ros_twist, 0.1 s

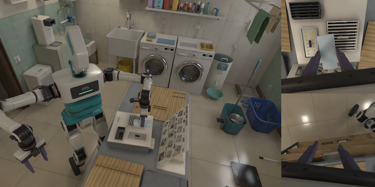R 451 -411 189, 0 0 -100, -41 91 0, 71. L 504 253 173, -1 1 -100, -79 61 1, 53. Base. Camera 1150 -323 1105, -61 51 -61, 60 80 7

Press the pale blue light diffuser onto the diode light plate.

right_twist: {linear: {x: 0.000, y: 0.000, z: 0.000}, angular: {x: 0.00, y: 0.00, z: 0.00}}
right_gripper: {position: 0.071}
left_twist: {linear: {x: 0.106, y: -0.171, z: -0.037}, angular: {x: 0.00, y: -0.01, z: -0.30}}
left_gripper: {position: 0.043}
cmd_vel: {linear: {x: 0.000, y: 0.000}, angular: {z: 0.00}}
